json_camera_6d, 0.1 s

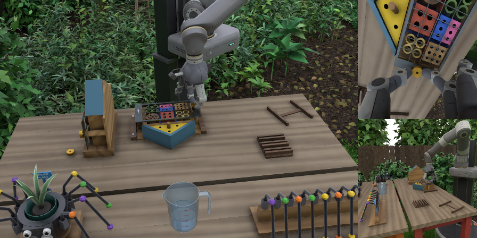R 63 -67 1448, 4 83 56, -40 -50 77, 21, tips 0 -24 175, 30 103 173, 0 20 178, -30 95 176. Base. Camera 863, -4 -83 -56
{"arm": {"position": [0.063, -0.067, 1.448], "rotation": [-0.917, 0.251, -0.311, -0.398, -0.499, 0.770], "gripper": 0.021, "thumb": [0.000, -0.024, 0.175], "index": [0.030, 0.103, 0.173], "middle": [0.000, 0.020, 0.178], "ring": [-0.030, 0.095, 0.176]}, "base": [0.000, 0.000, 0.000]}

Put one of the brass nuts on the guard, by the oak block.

{"arm": {"position": [0.063, -0.068, 1.447], "rotation": [-0.939, 0.226, -0.260, -0.342, -0.518, 0.784], "gripper": 0.006, "thumb": [0.000, -0.018, 0.173], "index": [0.030, 0.108, 0.170], "middle": [0.000, 0.005, 0.173], "ring": [-0.030, 0.095, 0.176]}, "base": [0.000, 0.000, 0.000]}
